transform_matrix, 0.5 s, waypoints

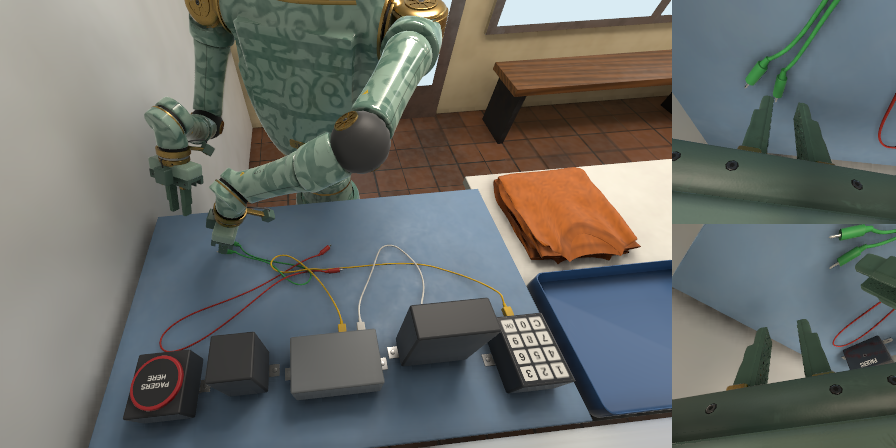R 430 -185 126, 42 0 -91, 1 100 1, 28. L 446 -72 53, 15 -34 -93, 93 36 2, 23. Base. Camera 724 363 709, -54 -25 -80, -39 92 -2
right matrix: -0.908 0.010 0.419 0.430 0.012 1.000 0.002 -0.185 -0.419 0.007 -0.908 0.126; gripper: 0.028
left matrix: -0.332 0.931 0.148 0.446 0.867 0.364 -0.341 -0.072 -0.371 0.015 -0.928 0.053; gripper: 0.023
base: 0.000 0.000 0.000

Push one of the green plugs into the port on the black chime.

left matrix: -0.331 0.932 0.148 0.444 0.867 0.363 -0.343 -0.076 -0.373 0.015 -0.928 0.038; gripper: 0.020
